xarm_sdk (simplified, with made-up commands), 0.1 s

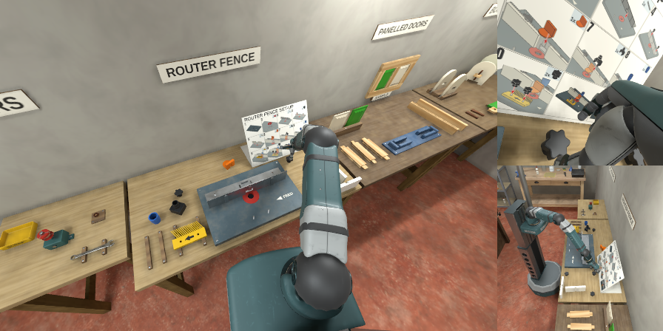R 734 -221 74, 0 0 -100, 94 -34 0, 38, tips 15 10 124, 15 83 125, 6 44 74. Base. Camera 15 160 925, 62 -11 -78, -17 -99 0
arm.set_servo_cartesian([734.5, -221.5, 73.8, 180.0, -0.2, 70.3])
arm.set_gripper_position(340)
arm.move_thumb(15.2, 10.1, 124.4)
arm.move_index(15.4, 83.5, 125.2)
arm.move_middle(5.9, 43.6, 74.3)
base.move(0.0, 0.0, 0.0)

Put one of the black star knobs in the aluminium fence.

arm.set_servo_cartesian([735.2, -220.5, 65.1, 180.0, -0.3, 70.3])
arm.set_gripper_position(342)
arm.move_thumb(15.3, 10.0, 124.4)
arm.move_index(15.3, 83.8, 125.2)
arm.move_middle(5.9, 43.7, 74.4)
base.move(-0.1, 0.0, 0.0)
